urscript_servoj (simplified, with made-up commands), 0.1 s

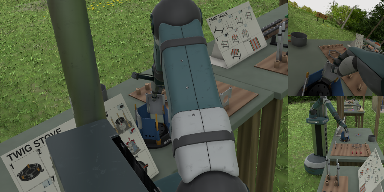R joints -69 47 89 -3 26, 286 666 132, -17 30 -94, 66 74 12, 0, tips 15 41 124, 21 54 126, 4 54 125. Torso joints 655. Base. Camera -159 -307 737, 33 81 -49, 90 -43 -10
servoj([-1.2036, 0.8170, 1.5503, -0.0490, 0.4521])
rq_move(255)
set_thumb([0.015, 0.041, 0.124])
set_index([0.021, 0.054, 0.126])
set_middle([0.004, 0.054, 0.125])
set_torso([0.655])
set_base([0.000, 0.000, 0.0000])

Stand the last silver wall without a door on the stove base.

servoj([-1.2037, 0.8221, 1.5487, -0.0529, 0.4523])
set_thumb([0.016, 0.051, 0.121])
set_index([0.020, 0.048, 0.123])
set_middle([0.005, 0.051, 0.124])
set_base([0.000, 0.000, 0.0007])
